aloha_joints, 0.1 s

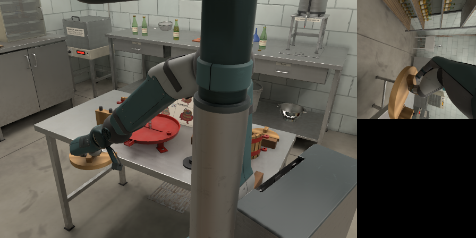R joints -9 -3 136 -8 -58, 535 53 210, 55 -43 -72, 62 78 0, 5, tips 16 33 124, 16 60 125, 7 45 62. Torso joints 518. Base. Camera -222 376 716, 66 -61 -44, -67 -74 1
[-0.154, -0.058, 2.376, -0.141, -1.015, 0.05, 0.016, 0.033, 0.124, 0.016, 0.060, 0.125, 0.007, 0.045, 0.062, 0.518, 0.000, 0.000, 0.000]

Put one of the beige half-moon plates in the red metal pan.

[-0.132, -0.037, 2.364, -0.150, -1.012, 0.00, 0.017, 0.048, 0.119, 0.019, 0.044, 0.119, 0.007, 0.045, 0.062, 0.518, 0.000, 0.000, 0.000]
